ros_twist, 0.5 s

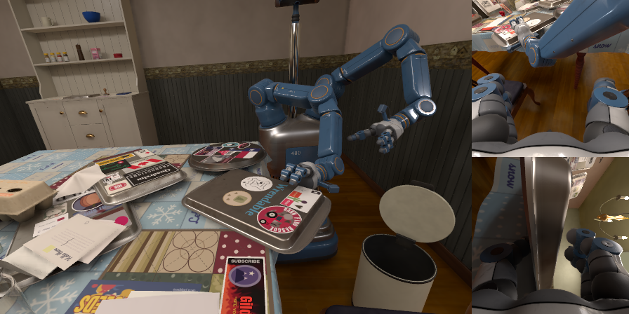R 679 -226 775, 61 -79 5, -3 4 100, 40, tips 0 -31 116, 15 30 117, -15 32 117. L 494 101 823, 17 -91 -38, -98 -13 -12, 115, tips 0 72 116, 15 -71 117, -15 -71 117. Camera 1192 -394 1092, -92 5 -38, 8 99 -6

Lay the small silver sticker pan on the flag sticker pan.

right_twist: {linear: {x: 0.000, y: 0.000, z: 0.000}, angular: {x: 0.00, y: 0.00, z: 0.00}}
right_gripper: {position: 0.023}
right_thumb: {thumb_x: 0.000, thumb_y: 0.013, thumb_z: 0.000}
right_index: {index_x: 0.000, index_y: -0.013, index_z: 0.000}
right_middle: {middle_x: 0.000, middle_y: -0.013, middle_z: 0.002}
left_twist: {linear: {x: 0.000, y: 0.000, z: 0.000}, angular: {x: 0.00, y: 0.00, z: 0.00}}
left_gripper: {position: 0.115}
left_thumb: {thumb_x: 0.000, thumb_y: 0.000, thumb_z: 0.000}
left_index: {index_x: 0.000, index_y: 0.000, index_z: 0.000}
left_middle: {middle_x: 0.000, middle_y: 0.000, middle_z: 0.000}
